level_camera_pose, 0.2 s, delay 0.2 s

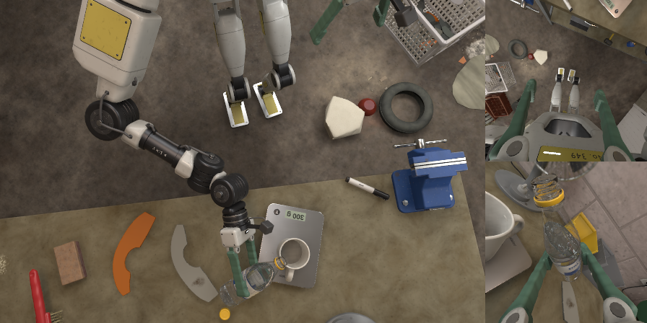R 17 927 -138, 19 30 -93, -48 -80 -36, 54. L 215 644 407, 0 100 0, -96 0 -30, 124. Camera 1045, 0 98 19, 100 0 0
R504732216519530407452420464054 L554661352500600500404500470124

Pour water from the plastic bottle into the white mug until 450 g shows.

R505732212516524404461412471052
